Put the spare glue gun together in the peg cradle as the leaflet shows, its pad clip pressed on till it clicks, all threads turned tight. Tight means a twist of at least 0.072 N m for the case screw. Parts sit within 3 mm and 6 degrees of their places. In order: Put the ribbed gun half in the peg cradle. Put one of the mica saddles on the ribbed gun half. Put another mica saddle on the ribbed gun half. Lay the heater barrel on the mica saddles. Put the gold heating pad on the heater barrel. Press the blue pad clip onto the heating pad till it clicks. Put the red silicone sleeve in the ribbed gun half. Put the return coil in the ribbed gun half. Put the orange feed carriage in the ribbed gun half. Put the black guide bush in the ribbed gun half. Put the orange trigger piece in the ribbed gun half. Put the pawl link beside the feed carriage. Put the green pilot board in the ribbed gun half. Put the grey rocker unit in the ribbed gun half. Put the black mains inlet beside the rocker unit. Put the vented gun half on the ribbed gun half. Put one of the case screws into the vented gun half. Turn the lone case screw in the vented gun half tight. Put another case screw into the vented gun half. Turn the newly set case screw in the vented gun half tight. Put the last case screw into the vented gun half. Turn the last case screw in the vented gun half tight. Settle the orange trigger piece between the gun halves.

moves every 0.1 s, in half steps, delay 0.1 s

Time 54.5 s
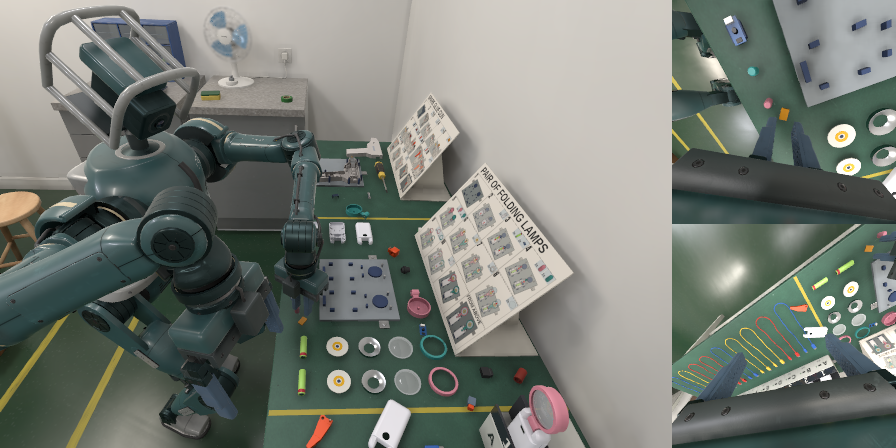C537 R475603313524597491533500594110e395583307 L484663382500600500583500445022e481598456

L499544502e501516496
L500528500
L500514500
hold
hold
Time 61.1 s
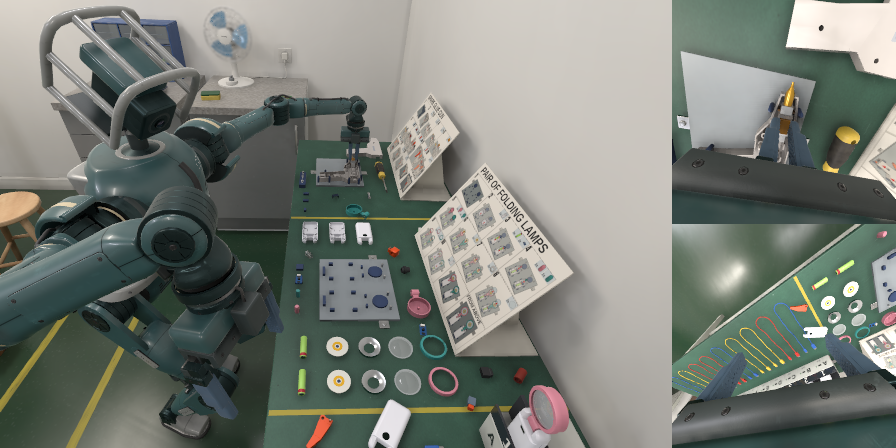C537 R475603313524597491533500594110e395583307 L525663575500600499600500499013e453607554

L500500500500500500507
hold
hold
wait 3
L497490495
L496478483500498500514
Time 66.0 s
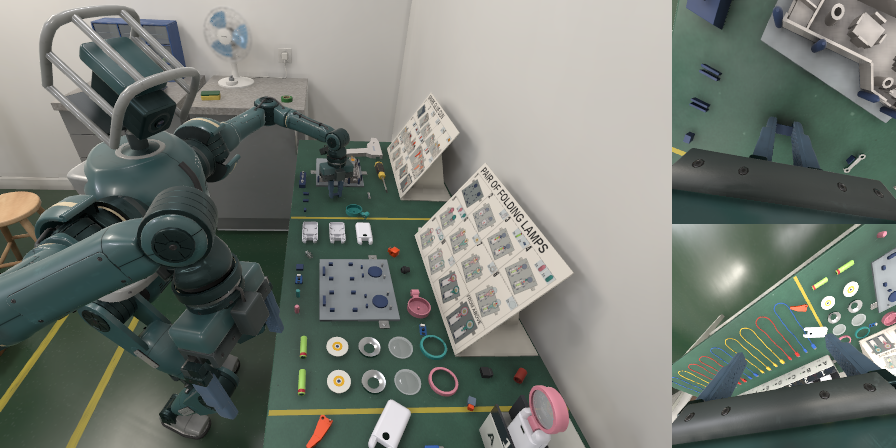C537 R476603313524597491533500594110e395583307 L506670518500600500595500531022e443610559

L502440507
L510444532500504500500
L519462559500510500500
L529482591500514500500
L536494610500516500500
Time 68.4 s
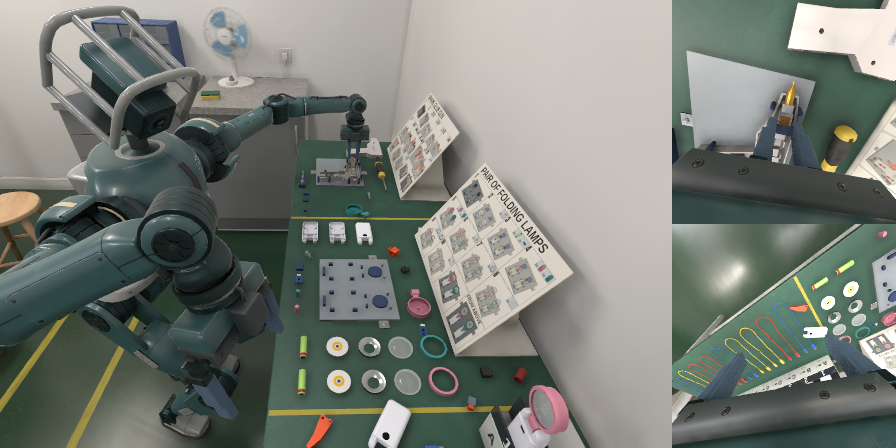C537 R475603313524597491533500594110e395583307 L524661576500600500600500500022e452607554

L500512500
L500510500
L500506500
hold
hold
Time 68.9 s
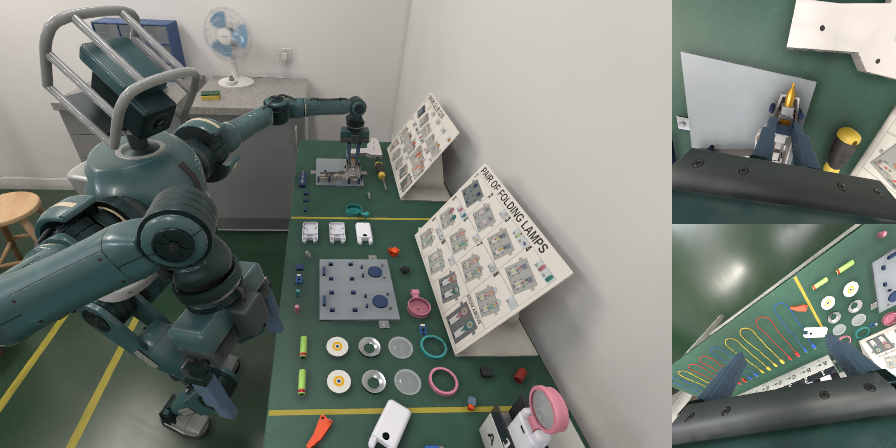C537 R475603313524597491533500594110e395583307 L525664576500600500600500499022e452607554

hold
L500502500
hold
L500506500
L500510500
L500514500
L500516500
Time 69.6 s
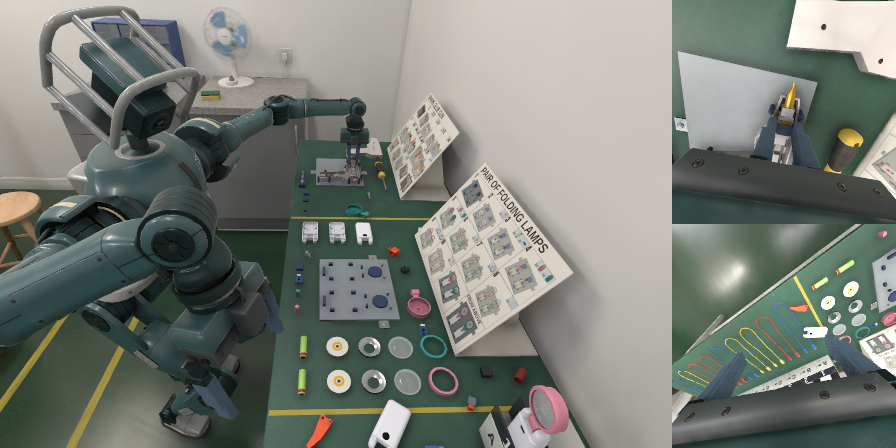C537 R475603313524597491533500594110e395583307 L525665576500600500600500499022e452608554

L500520500
L500522500
L500522500
hold
L499522502
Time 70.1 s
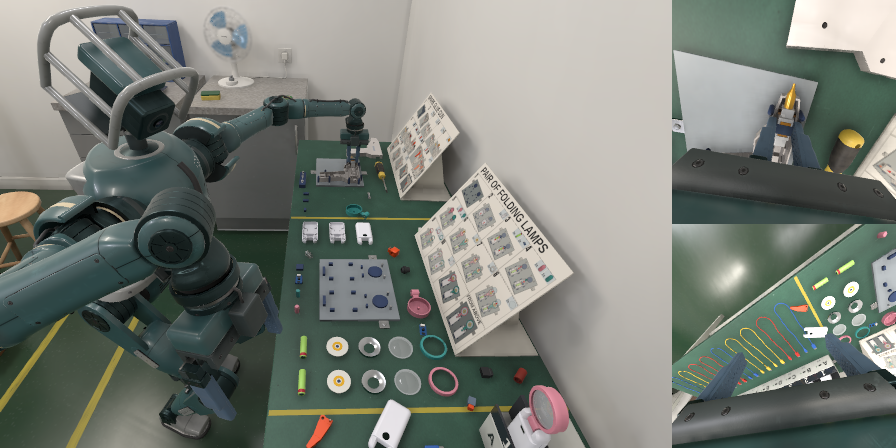C537 R475603313524597492533500594110e395583307 L525666575501600500600499499022e453608554

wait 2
L499520502
L499518502
L499512502
L499504502
L499498502
L500494500
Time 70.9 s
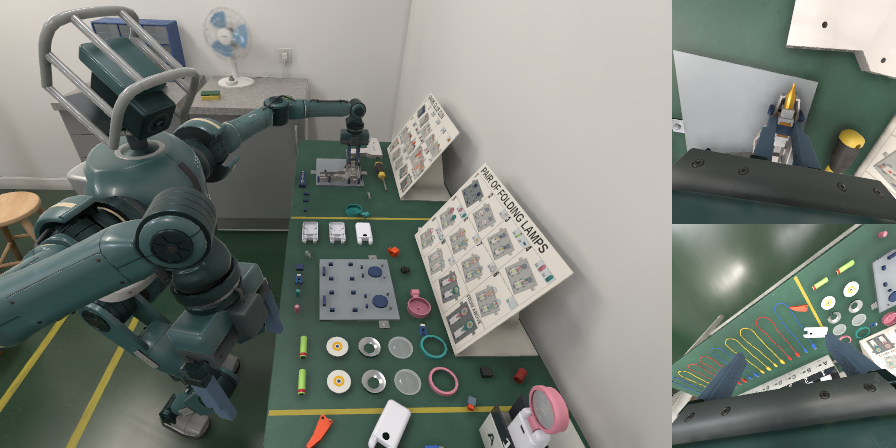C537 R475603313524597492533500594110e395583307 L525666575501600500600499499022e453608554

L500492500
hold
hold
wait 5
L500502500
L500504500
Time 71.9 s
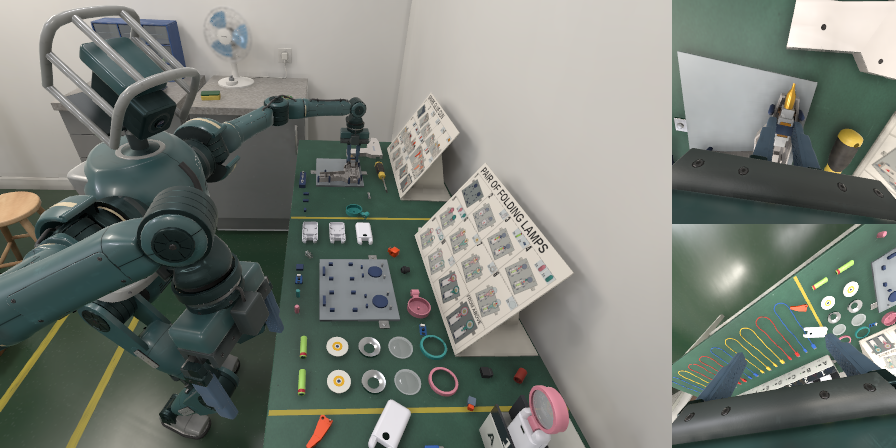C537 R476603313524597491533500594110e395583307 L525665576500600500600500499022e452608554

L500506500
hold
L500502500
hold
hold
L500500500500500500510
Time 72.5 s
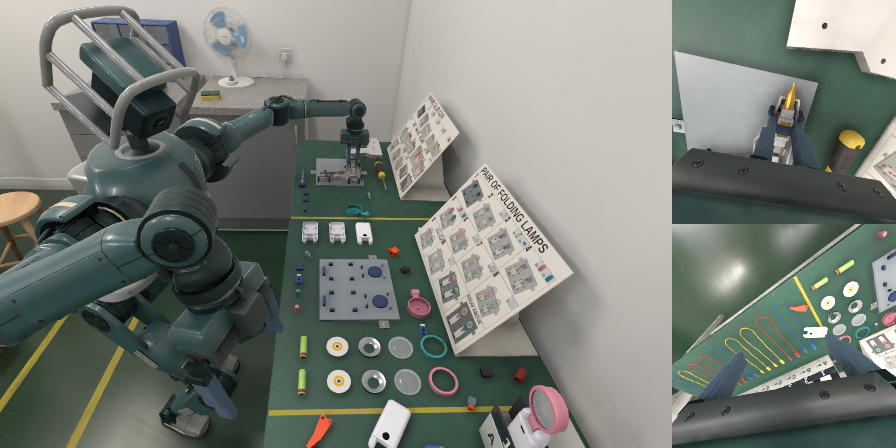C537 R475603313524597491533500594110e395583307 L525666576500600500600500499022e453608554

L500500500500500500507
hold
hold
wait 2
L500490500
L497476497
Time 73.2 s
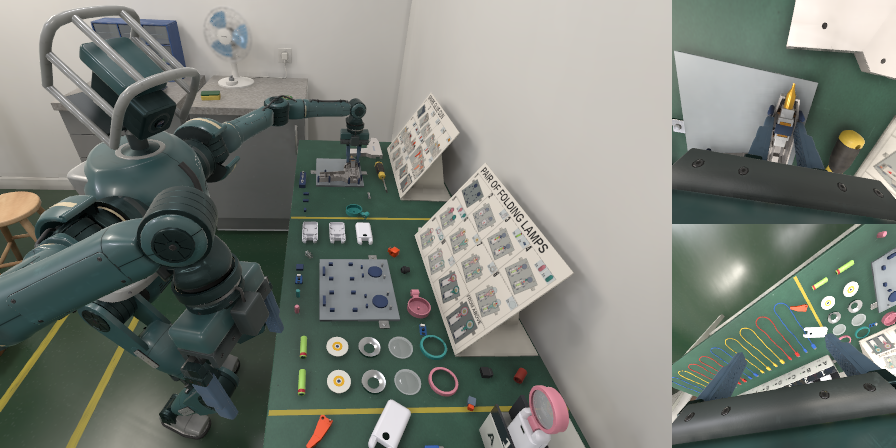C537 R475603313524597491533500594110e395583307 L525666576500600500600500499029e453608554

L493460484504500501500
L488454467509500502500
L477466443516500503500
L466482418523500503500
L460488400529500506500
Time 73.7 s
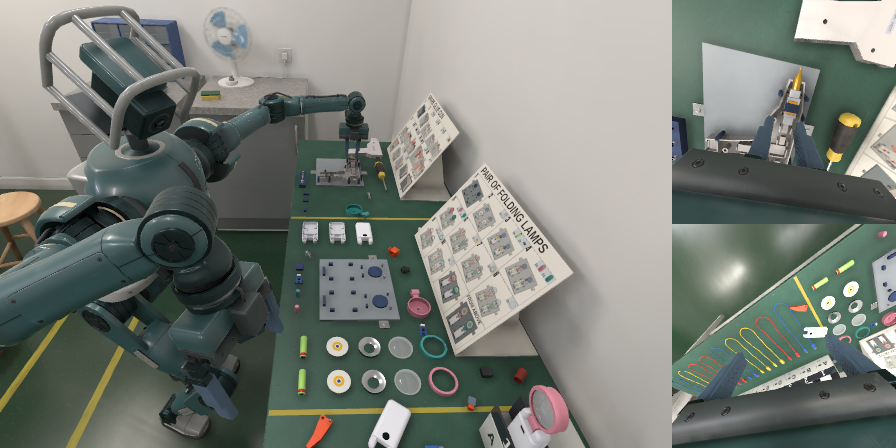C537 R476603313524597491533500594110e395583307 L522657568499600506600501499029e448607557

L458492393532498505500
L461494406527498504500e507490495
L467496424520500504500e515486491
L479498449512500505500
L491500477
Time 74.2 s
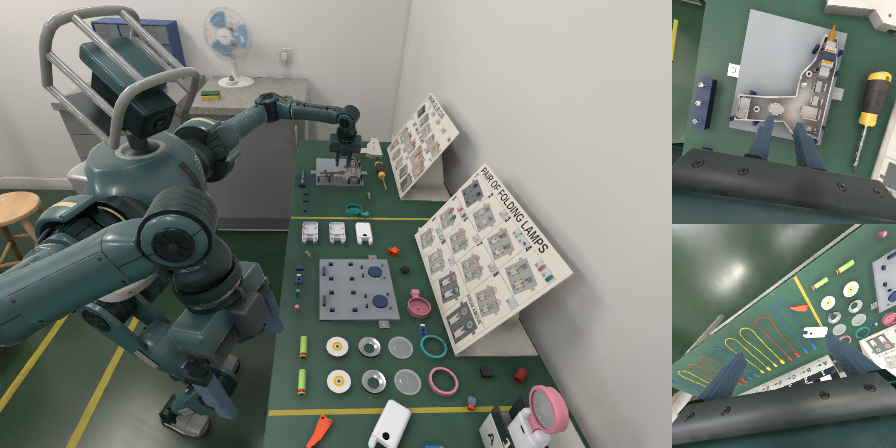C537 R475603313524597491533500594110e395583307 L511654544496595532600504501029e446607558

hold
L498502499500500500500
hold
L500500500
hold
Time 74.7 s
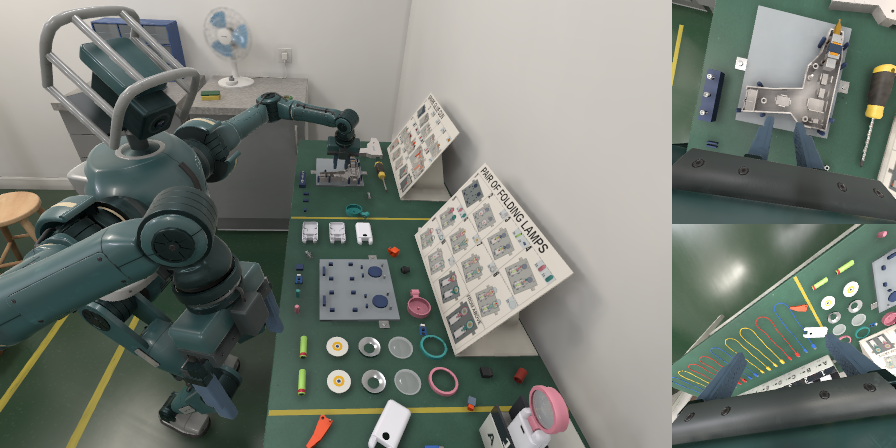C537 R475603313524597491533500594110e395583307 L510654540495594534600505501029e447606557

B502498496
B507494486
B513489474
B519483463
B524478454
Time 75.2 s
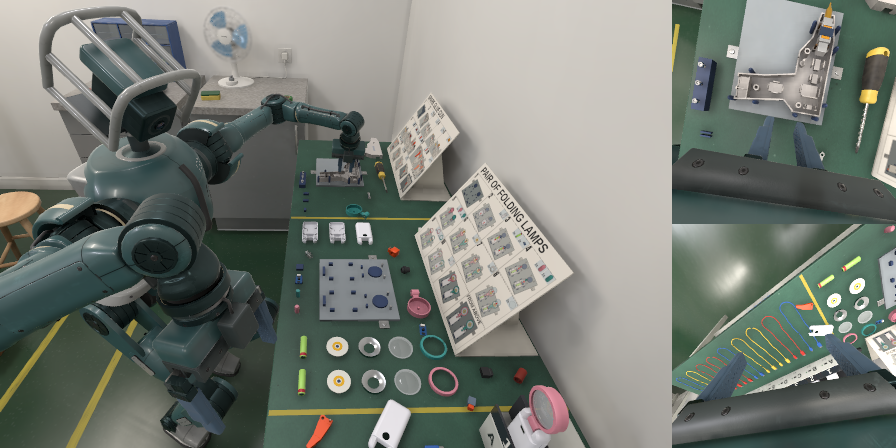C537 R472603306524597490537500593110e392583303 L516654533497594534600505497029e454606551

B529473445
B533469436
B535466430
B537464426
B538463423
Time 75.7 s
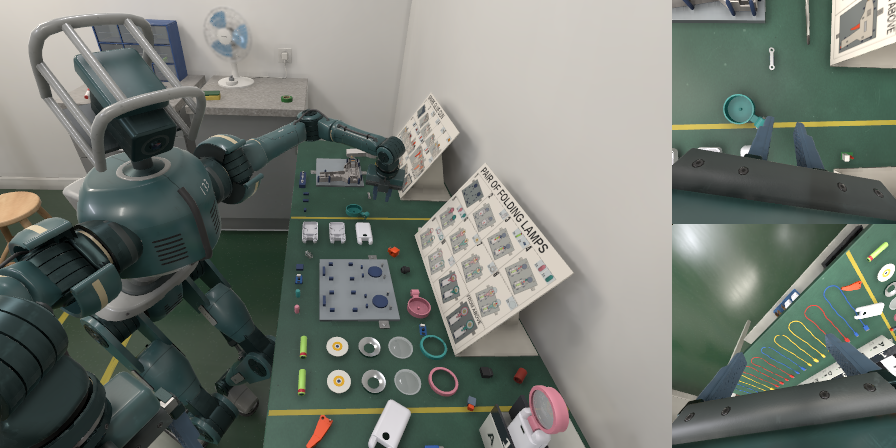C537 R453603271521597486556500583110e374583286 L545654483504594534597505475029e488606515

B538463422
B538462422
B537464426
B536465429
B532469435
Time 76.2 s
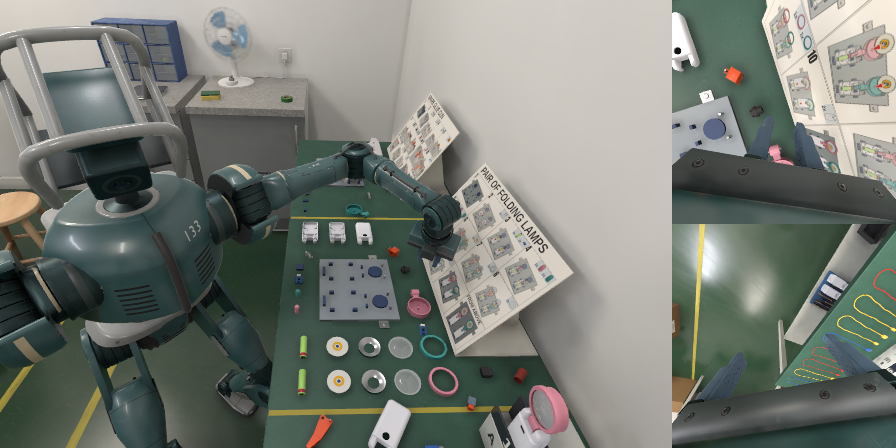C537 R416603233516597480578500563110e344583270 L565654409513594532586505448029e520606456

B528473442
B525477450
B521481460
B515486471
B509492483
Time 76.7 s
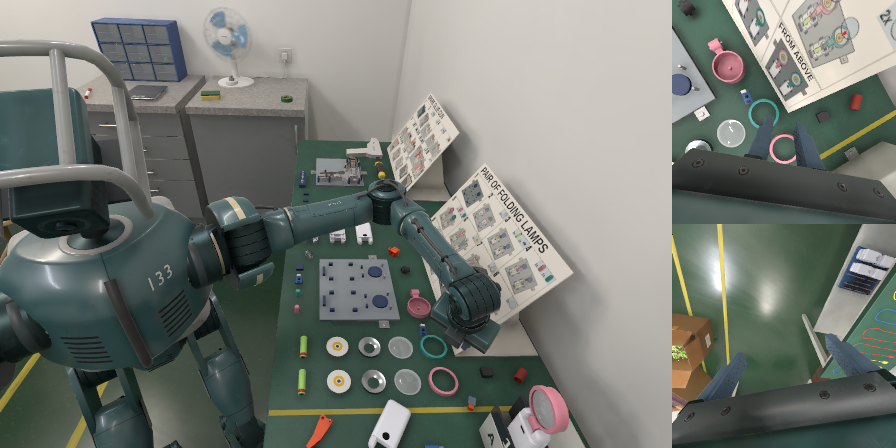C537 R384603213512597477589500546110e321583264 L566654354520594528573505432029e531606410

hold
hold
hold
hold
hold
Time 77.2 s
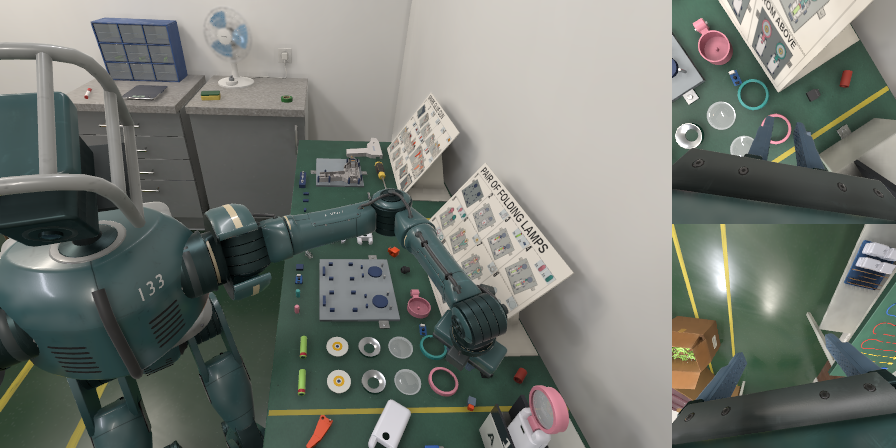C537 R379603211511597477590500543110e318583263 L565654347521594528571505430029e532606403

hold
L503500500
L517498498
L539498496
L573496493
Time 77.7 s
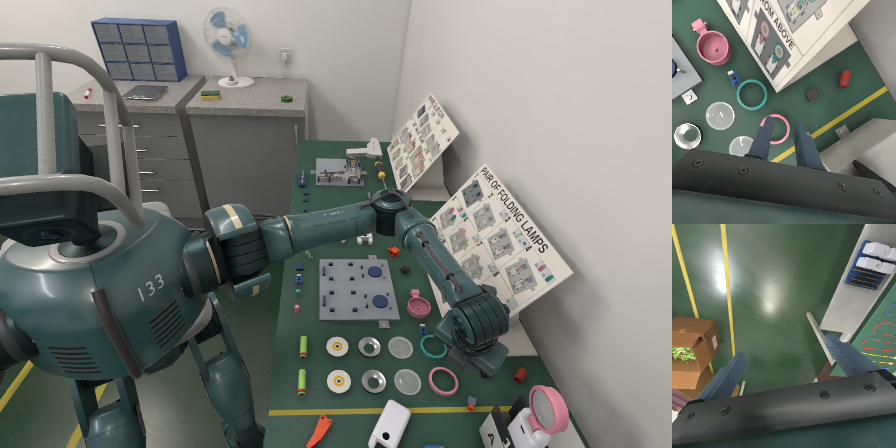C537 R379603211511597477590500543110e318583263 L566654346521594527571505430029e532606403

L601492490
L615490489
L613492489
L587494492
L559496494
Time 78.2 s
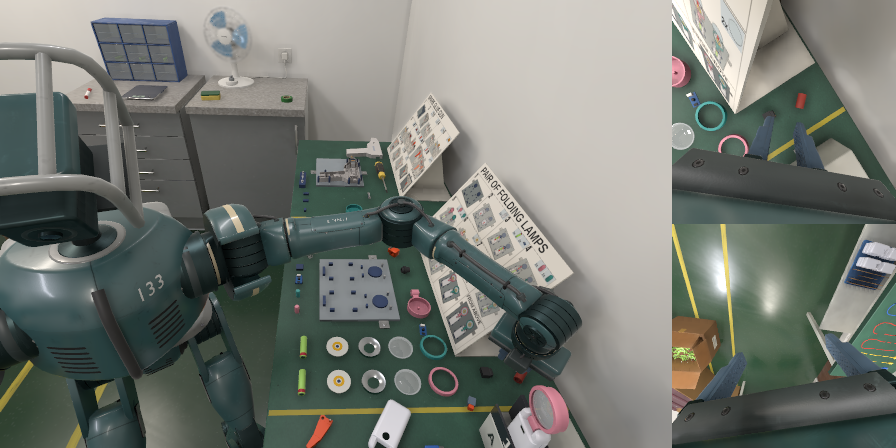C537 R379603211511597477590500543110e318583263 L592652344520594527571506430029e534602388

L528496497
L508498499
hold
hold
hold
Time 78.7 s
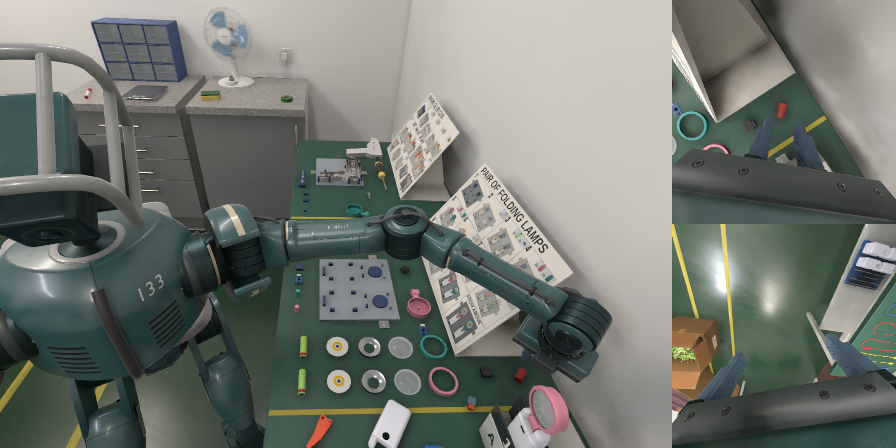C537 R379603211511597477590500543110e318583263 L600652343520594527571505430029e535602381

hold
hold
L501504498503496503500
L500508497505492507500
L502522501503494505500
L505536509e501508498
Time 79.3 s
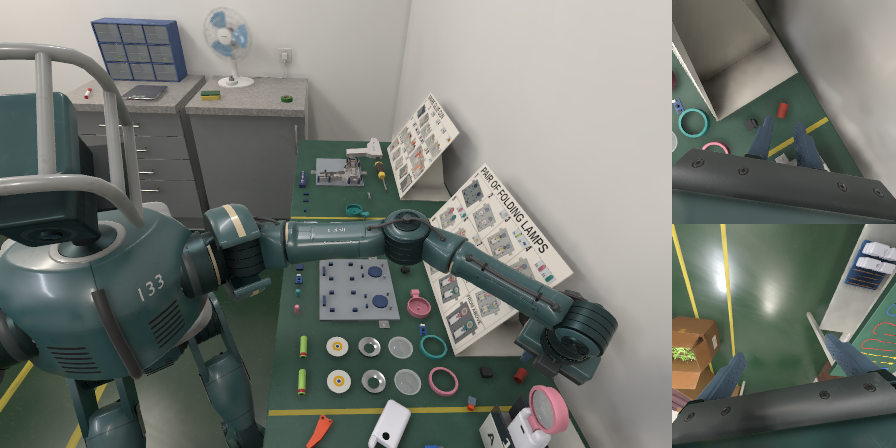C537 R379603210511597477590500543110e318583263 L600653343517594530573509432029e535602377

L509548518e502510507
L509552518
L509554518
L510548516
L508536512
